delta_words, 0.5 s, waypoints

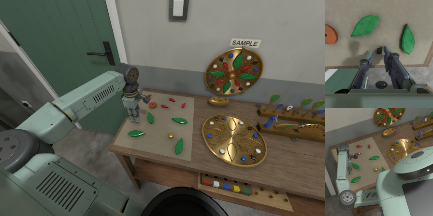R -137 479 431, 0 100 0, -25 0 -97, 27. Base. Camera 1305, 0 70 72, 100 0 0

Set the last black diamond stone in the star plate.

R down 18 near 1 B500500500
